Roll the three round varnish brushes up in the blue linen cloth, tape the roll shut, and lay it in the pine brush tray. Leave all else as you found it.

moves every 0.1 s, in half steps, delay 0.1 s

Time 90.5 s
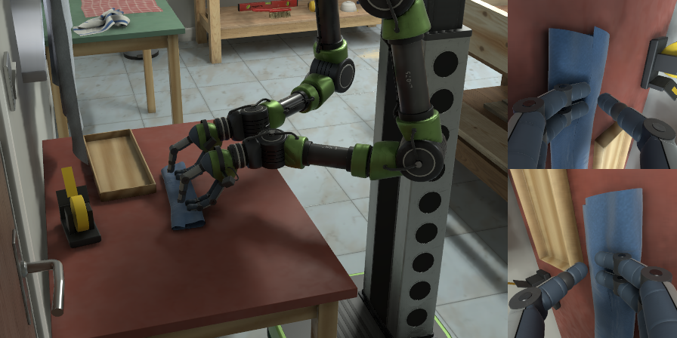C527 R446713657431571482568571517007t500486645i512511646m488510646e552677734 L456713619431571483431429483008t500514646i512489646m488489646e587677605

R488504498m500506502 Li500495502m500495502
Ri500504501
Rm500507502
Li500495501m500494502
Ri500504502m500508502
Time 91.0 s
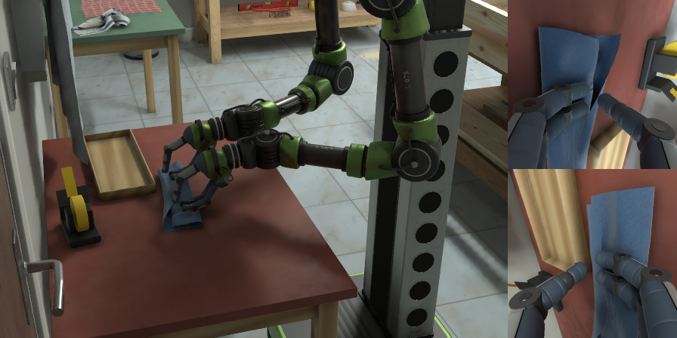C527 R444713657432571482569571517008t500486645i512512646m488510646e551678733 L454713619432571483431429483009t500514646i512489646m488489646e586677606

Ri500504502
Rm500508502 Li500495502
Ri500504501m500508502 Lm500493502
R500498500 Li500494502
R500486500m500509502 Li500494501m500493501
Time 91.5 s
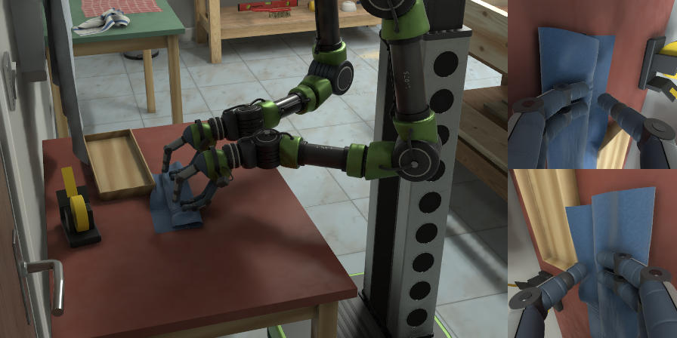C527 R444713657432571482569571517009t500486645i512513647m488511646e551678733 L454713619431571483431429483009t500514646i512488647m488488647e586677606

R500464500
R500434500
R498408499500500500500i500498499m500499499 Lm500493502
R497392497501502498500m500495499
R481396489502512490500t500492500i500505499m500502499
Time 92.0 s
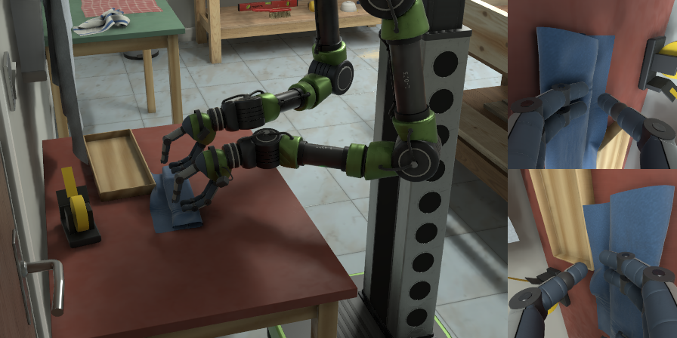C527 R443702657432571482569571517014t500486645i512515647m488519648e551678733 L454713619432571483431429483010t500514646i512487646m488487646e586677606

R456410473502528477500
R433434456499544463500m500504499
R416456444494556453500i500503500
R408472437489562449500
R406478438484566450500
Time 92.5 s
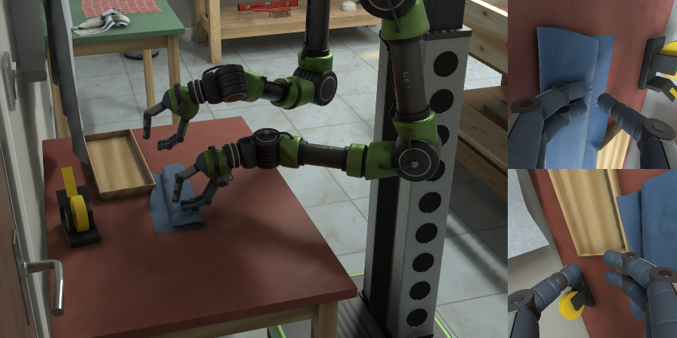C527 R432687650445583497583555497025t500478645i512520647m488520646e529679708 L454713619432571483431429483010t500514646i512487646m488487646e586677606

R405478440480568450500 Lm500493503
R404478443475568452500
R405476444469568457500
R407478447465568462500
R408478449461570467500 Li500496502
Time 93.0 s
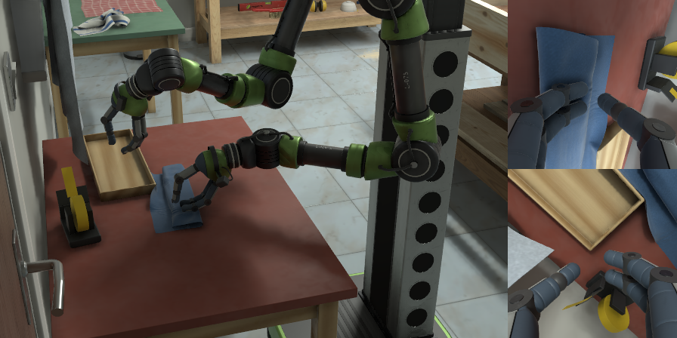C527 R413684638476597500584520449025t500478645i512521647m488521646e497662682 L454713618432571483431429483010t500514646i512487646m488488647e586677606

R407480451458570470500 Lm500492502
R411482453456568475500
R417486455456564480500
R431494462463554484500
R452504474474540490500
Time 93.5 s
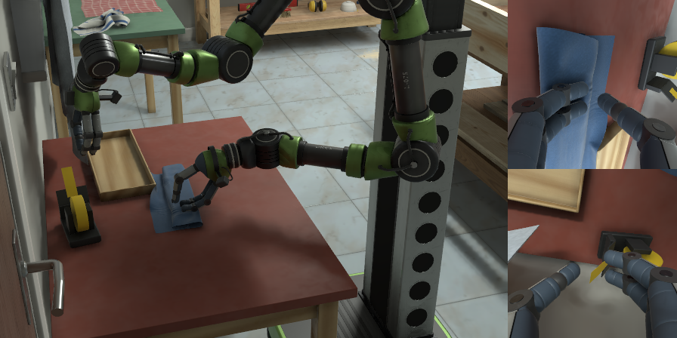C527 R395681627491597478551486415025t500478645i512521647m488521646e476639674 L454713618432571483431429483010t500514646i512487647m488488647e586677606

R473510486484524496500
R489510494492512499500
Lm500491503
R499500502
Lm500491502
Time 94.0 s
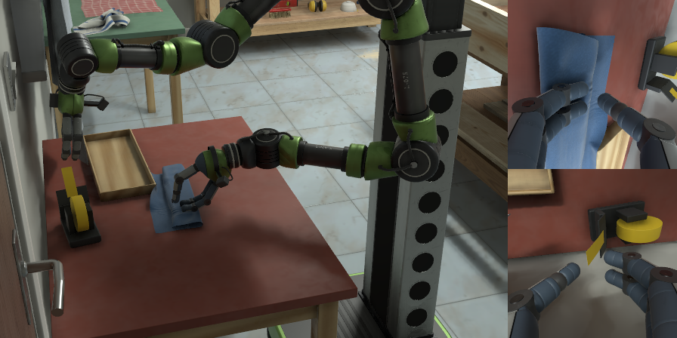C527 R390682624490595470537476410025t500478645i512521647m488521646e473635673 L454713618432571483431429483010t500514646i512487647m488488647e586677606

Li500495501
R504500501500498500500t500504500i500496500m500496500
R511504504502490501500i500495500 L502498501m500491502
R524510509504478499500t500505500i500495500m500496500 L500488500501500498500
R545520516509456499500t500505500i500495500m500496500 L495480496502500490500
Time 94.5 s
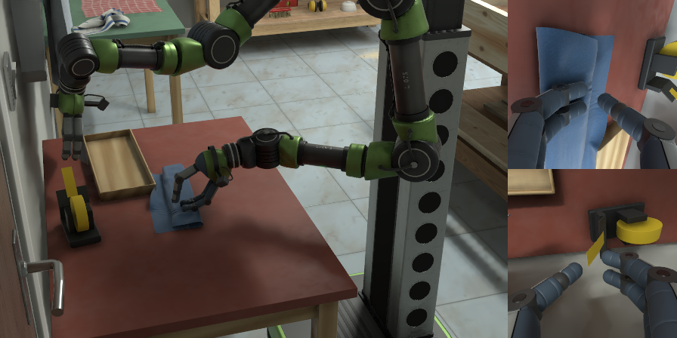C527 R391683624492595471541477412018t500482645i512517647m488517646e474637674 L454712618432571483431430482012t500514646i512485647m488485647e586677606

R565528521513438498500t500501500i500499500m500499500 L489474494505500481500m500493502
R581534528517424500500t500506498i500494498m500495499 L484476492507500470500i500502500
R590536528518418502500t500502500i500498500m500497500 L481482493509500463500i500504499m500504499
R592538529518416502500t500505499i500496499m500496499 L479490492511500459500m500507498
R592538529518416504500t500509496i500493497m500493497 L477494494511502457500m500507498
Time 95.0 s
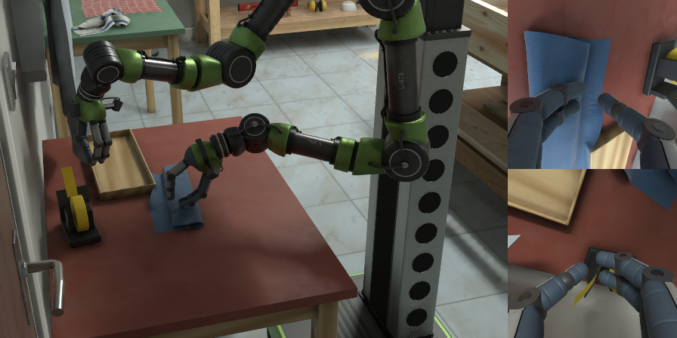C527 R407690629504598480580485441008t500487645i512512646m488513646e486653680 L451709616448584486419446479013t500514646i512486647m488482648e579679609

R591538531517414506500t500499501i500501501m500500501 L477494492512502455500m500505499
R593538530517414511500 L477494492512502455500
R595538531515414512500i500504502 L477494492510502455500
R595542531514416514500 L477496492509502457500
R589550530510426512500m500501500 L477496492511500457500
